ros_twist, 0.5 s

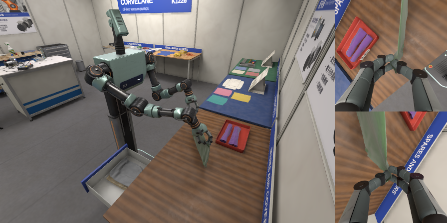R 748 -20 1054, 50 25 -83, 61 57 54, 0, tips 0 -10 145, 12 2 145, -12 2 146. L 534 239 1053, 41 -4 -91, -71 -64 -29, 0, tips 0 9 145, 12 -2 146, -12 -2 146. Base. Camera 927 -703 1716, -48 69 -55, 83 56 -2

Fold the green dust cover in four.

right_twist: {linear: {x: 0.000, y: 0.000, z: 0.000}, angular: {x: 0.00, y: 0.00, z: 0.00}}
right_gripper: {position: 0.000}
right_thumb: {thumb_x: 0.000, thumb_y: 0.000, thumb_z: 0.000}
right_index: {index_x: 0.000, index_y: 0.000, index_z: 0.000}
right_middle: {middle_x: 0.000, middle_y: 0.000, middle_z: 0.000}
left_twist: {linear: {x: 0.000, y: 0.000, z: 0.000}, angular: {x: 0.00, y: 0.00, z: 0.00}}
left_gripper: {position: 0.000}
left_thumb: {thumb_x: 0.000, thumb_y: 0.000, thumb_z: 0.000}
left_index: {index_x: 0.000, index_y: 0.000, index_z: 0.000}
left_middle: {middle_x: 0.000, middle_y: 0.000, middle_z: 0.000}
cmd_vel: {linear: {x: 0.000, y: 0.000}, angular: {z: 0.000}}
